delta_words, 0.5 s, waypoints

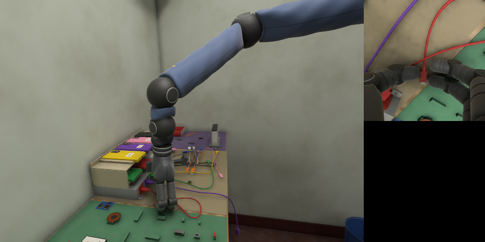R -86 395 512, -8 100 2, 33 5 -94, 15, tips 0 -19 158, 15 18 160, -15 18 160. Base. Camera 1200, -1 23 97, 100 5 0

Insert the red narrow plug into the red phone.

R left 3 up 7 tipaway 0 close 1t500500500i500500500m500500500 B500500500
